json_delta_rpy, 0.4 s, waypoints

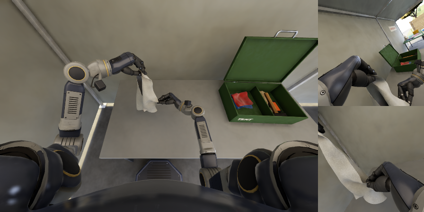R 488 0 261, -2 94 -33, 99 7 15, 0, tips 13 41 125, 22 49 125, 4 50 126, -12 47 122, -28 48 110. L 487 73 487, 28 -59 -75, -46 60 -65, 0, tips 15 -41 125, 25 -50 126, 4 -49 126, -12 -47 122, -28 -49 109. Base. Head 0 57. Camera 103 1 803, 54 0 -84, 0 -100 0

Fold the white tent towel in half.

{"right": {"position": {"x": 15.5, "y": -21.8, "z": 16.9}, "rotation": {"roll": -9.0, "pitch": -5.3, "yaw": 1.8}, "thumb": {"thumb_x": 3.8, "thumb_y": 22.5, "thumb_z": -8.5}, "index": {"index_x": -1.9, "index_y": -11.1, "index_z": -4.7}, "middle": {"middle_x": 0.8, "middle_y": -7.0, "middle_z": -2.8}, "ring": {"ring_x": 0.0, "ring_y": 0.4, "ring_z": 0.0}, "little": {"little_x": 0.1, "little_y": 0.0, "little_z": 0.0}}, "left": {"position": {"x": -8.2, "y": 9.1, "z": 0.6}, "rotation": {"roll": -1.9, "pitch": 2.5, "yaw": 5.2}, "thumb": {"thumb_x": 1.8, "thumb_y": -22.7, "thumb_z": -9.2}, "index": {"index_x": -4.9, "index_y": 12.9, "index_z": -5.5}, "middle": {"middle_x": 0.4, "middle_y": 7.0, "middle_z": -3.8}, "ring": {"ring_x": 0.0, "ring_y": 0.1, "ring_z": 0.0}, "little": {"little_x": 0.2, "little_y": -0.1, "little_z": -0.1}}, "base": {"forward": 0.0, "left": -0.1, "turn_left": 0.0}, "head": {"pan": 0.2, "tilt": -0.1}}
